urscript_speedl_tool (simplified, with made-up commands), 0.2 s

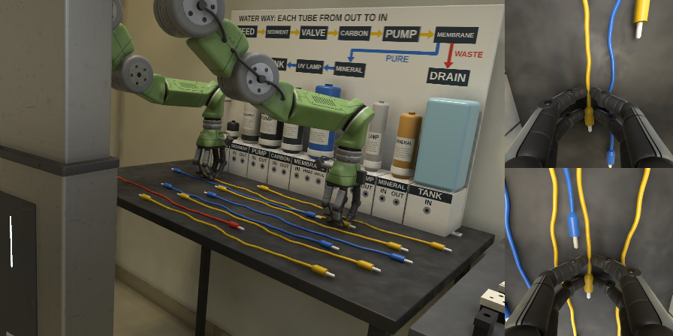R 244 336 1043, -2 100 3, 70 -1 72, 2, tips 18 -8 147, 18 10 147, -18 12 146, -18 -13 146. L -106 335 1383, 3 100 -2, -69 1 -72, 2, tips 18 8 148, 18 -10 148, -18 -13 146, -18 14 146. Base. Camera 351, 2 21 98, 100 -9 0

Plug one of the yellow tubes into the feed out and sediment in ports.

right: speedl(in_tool([0.000, 0.000, 0.000, 0.00, 0.00, 0.00]), a=5)
right: rq_move(255)
right: set_thumb([0.000, 0.055, -0.037])
right: set_index([0.000, -0.071, -0.062])
right: set_middle([0.000, -0.070, -0.053])
right: set_ring([0.000, 0.072, -0.053])
left: speedl(in_tool([0.000, 0.000, 0.000, 0.00, 0.00, 0.00]), a=5)
left: rq_move(255)
left: set_thumb([0.000, -0.080, -0.056])
left: set_index([0.000, 0.106, -0.086])
left: set_middle([0.000, 0.108, -0.073])
left: set_ring([0.000, -0.107, -0.072])
set_base([0.000, 0.000, 0.00])
